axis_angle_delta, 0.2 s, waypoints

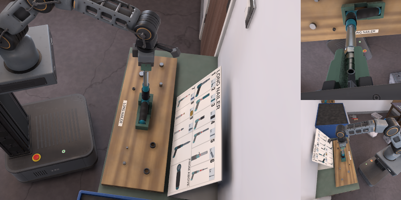R 534 -285 303, 0 0 -100, -29 -96 0, 14. Camera 356 -950 1132, 16 52 -84, 97 -26 2

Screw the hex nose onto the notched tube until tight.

position: 0.0 0.0 0.1; rotation: 0.10 0.81 -0.58 0.2; gripper: 2.6
